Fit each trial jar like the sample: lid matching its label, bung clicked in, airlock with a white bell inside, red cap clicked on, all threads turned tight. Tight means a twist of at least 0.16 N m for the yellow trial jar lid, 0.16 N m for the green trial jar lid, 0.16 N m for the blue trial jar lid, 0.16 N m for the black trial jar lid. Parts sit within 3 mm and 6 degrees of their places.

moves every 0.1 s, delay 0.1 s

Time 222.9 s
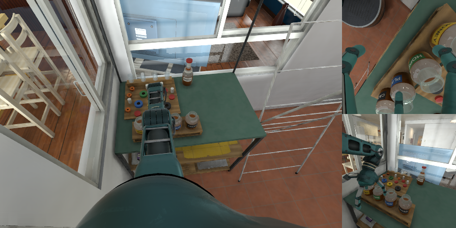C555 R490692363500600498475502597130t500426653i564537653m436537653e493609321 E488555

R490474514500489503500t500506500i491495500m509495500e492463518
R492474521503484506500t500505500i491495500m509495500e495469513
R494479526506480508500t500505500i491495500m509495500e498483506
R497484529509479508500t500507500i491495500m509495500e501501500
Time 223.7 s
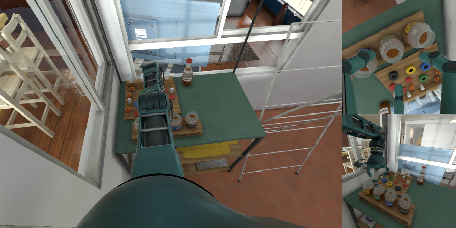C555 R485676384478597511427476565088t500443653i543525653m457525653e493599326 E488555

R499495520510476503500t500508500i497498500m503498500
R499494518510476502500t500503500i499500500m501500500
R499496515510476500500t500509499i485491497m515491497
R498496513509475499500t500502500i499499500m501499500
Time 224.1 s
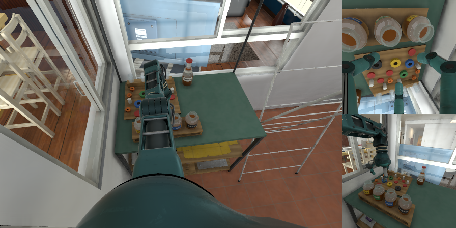C555 R485674393471594516410467530077t500451653i539523653m461523653e493604324 E488555

R497496511509475498500t500510499i489494498m511494498
R498495510509476497500t500499500i506503501m494503501
R497496507508476495500
R497496506508475494500
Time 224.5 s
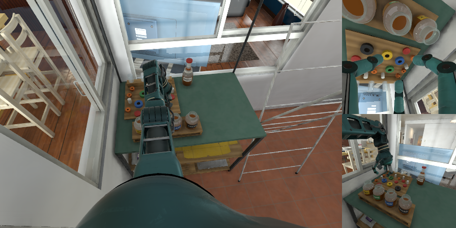C555 R483672397469594516405471490071t500455652i537521652m463521652e493610320 E488555

R497496505507476493500
R497497504507476492500
R495496504507476492500
R495496503507477491500
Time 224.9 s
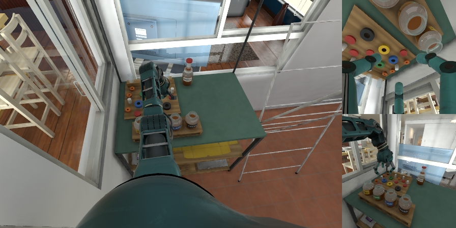C555 R482670399474596515413484452076t500453652i540523653m460523653e492615317 E488555

R495495503507477490500
R494495503507477489500
R493495504507477489500
R493494504508478488500
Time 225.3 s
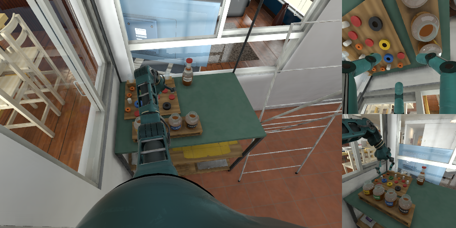C555 R480668400485597518435503424076t500453652i540523653m460523653e490620313 E488555

R493493504508479488500
R492493504508479487500
R491491505508479487500
R492490506508479486500
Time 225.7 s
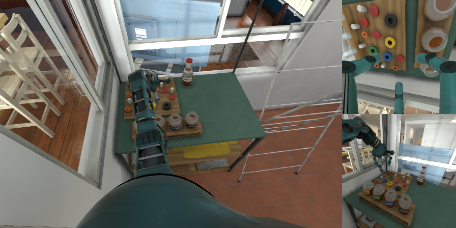C555 R477665403497596526465524409076t500453652i540523653m460523653e488624308 E488555

R493491506508482488500
R496493504506488492500
R498496502504493495500
hold
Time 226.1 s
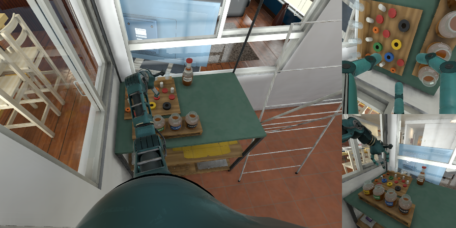C555 R475661405504593535488536407076t500453652i540523653m460523653e487627306 E488555

R500500501
hold
hold
B501500499
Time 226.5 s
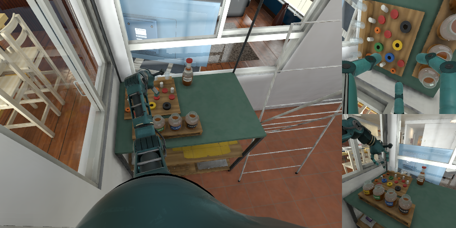C555 R475661405504593536489536407076t500453652i540523653m460523653e487627305 E488555

B502500496
B504500493
B506500489
B508500487
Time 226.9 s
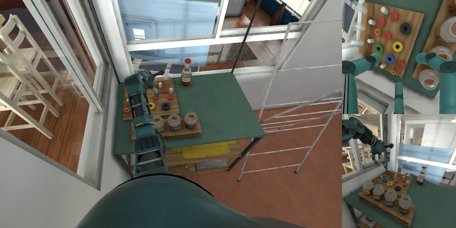C555 R475661405504593536489536407076t500453652i540523653m460523653e487627306 E488555

B509500485
B510500485
B510500485
B509500486
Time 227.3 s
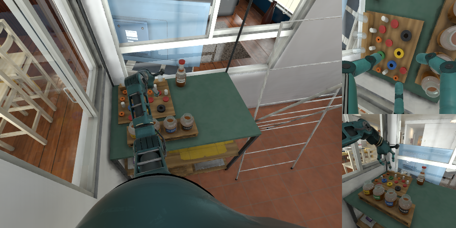C555 R475661405504593536489536407076t500453652i540523653m460523653e487627305 E488555

B507500488
B505500491
B503500494
hold
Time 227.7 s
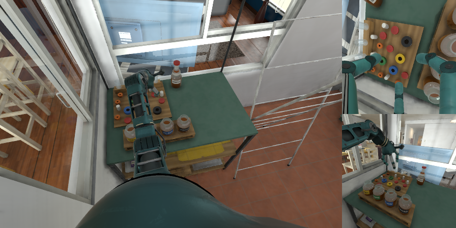C555 R475661405504593536489536407076t500453652i540523653m460523653e487627305 E488555

R500499499
hold
hold
hold
hold
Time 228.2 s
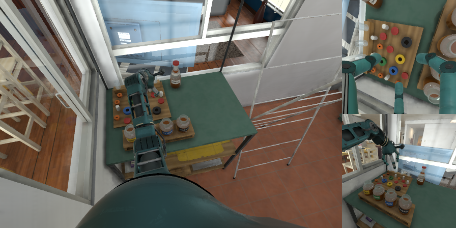C555 R475661405504593536489536407076t500453652i540523653m460523653e487627305 E488555

hold
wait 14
B502500500
B504500500
B504500500
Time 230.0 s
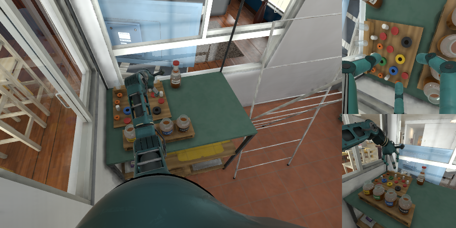C555 R475661405504593536489536407076t500453652i540523653m460523653e487627306 E488555

hold
hold
hold
hold
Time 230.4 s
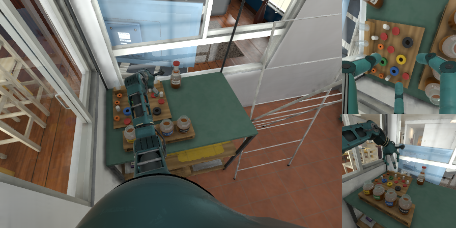C555 R475661405504593536489536407076t500453652i540523653m460523653e487627305 E488555

hold
hold
hold
hold
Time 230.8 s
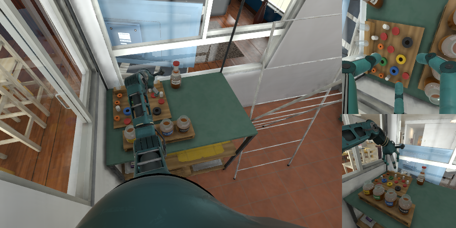C555 R475661405504593536489536407076t500453652i540523653m460523653e487627305 E488555

hold
hold
hold
hold
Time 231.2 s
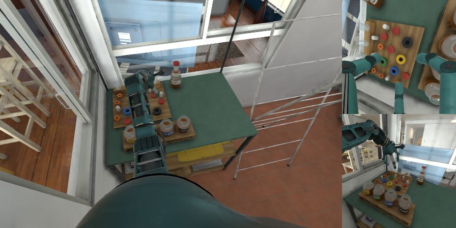C555 R475661405504593536489536407076t500453652i540523653m460523653e487627306 E488555

hold
hold
hold
hold
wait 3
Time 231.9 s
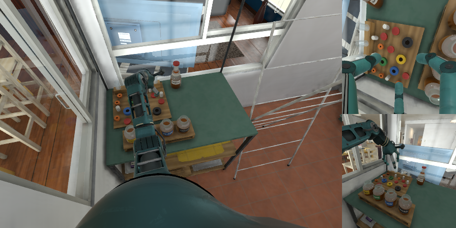C555 R475661405504593536489536407076t500453652i540523653m460523653e487627305 E488555

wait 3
B500500499
B500500496
B500500495
hold
hold
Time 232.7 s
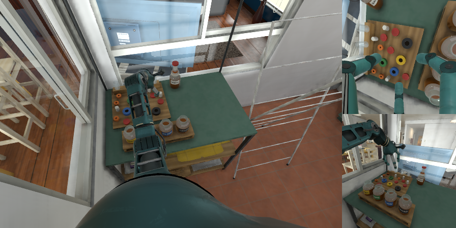C555 R475661405504593536489536407076t500453652i540523653m460523653e487627305 E488555

hold
hold
hold
hold
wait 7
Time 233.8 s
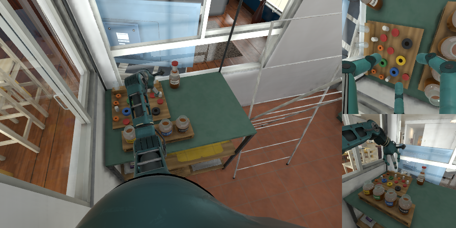C555 R475661405504593536489536407076t500453652i540523653m460523653e487627306 E488555

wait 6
E506501
E525504
E554509
E586515
E615520
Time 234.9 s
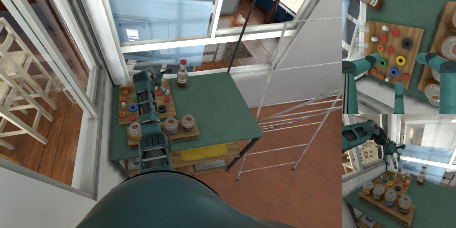C556 R498661408509593535476536410076t500453652i540523653m460523653e497626308 E496556

E637524
E651526
E655526
E650525
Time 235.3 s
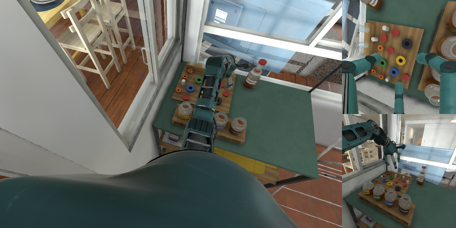C562 R596659383527593524429536439076t500453652i540523653m460523653e538625301 E530562

E635523
E612519
E581514
E548508
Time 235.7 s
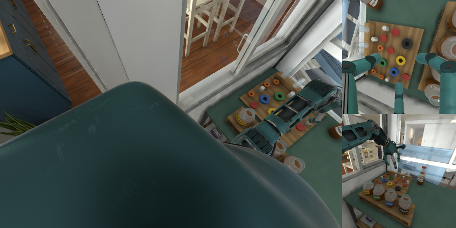C568 R661658311536593505408536487076t500453652i540523653m460523653e568624274 E563568

hold
hold
hold
hold
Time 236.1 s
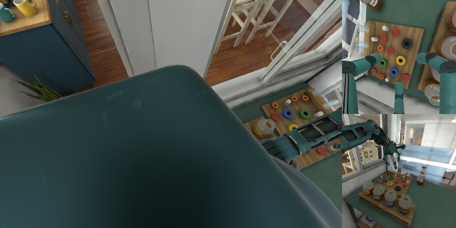C569 R668658292536593501407536498076t500453652i540523653m460523653e572624266 E570569

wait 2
E498500
E485498
E461493
E429488
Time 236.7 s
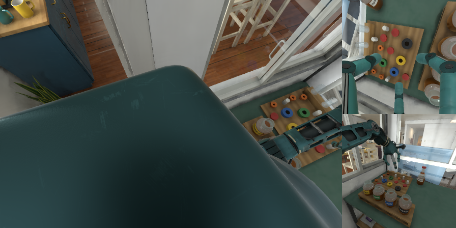C568 R665658302536593503407536493076t500453652i540523653m460523653e570624270 E567568

E398482
E373478
E356475
E348473
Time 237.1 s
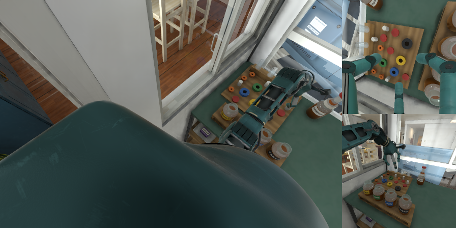C563 R614659370530593520422536449076t500453652i540523653m460523653e546625296 E538563

E351473
E363476
E385480
E414485
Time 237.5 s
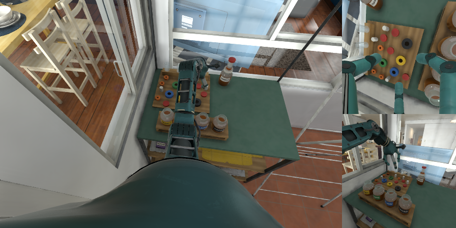C557 R517661408513593534466536413076t500453652i540523653m460523653e505626308 E502557

E448491
hold
hold
hold
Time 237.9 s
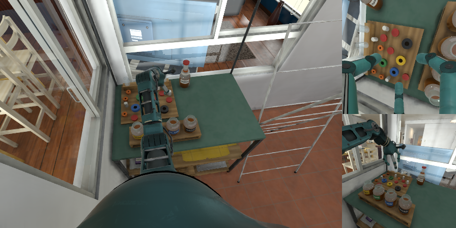C555 R487661407507593535482536408076t500453652i540523653m460523653e492627307 E492555

hold
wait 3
B493500502
B481500506
B467500510
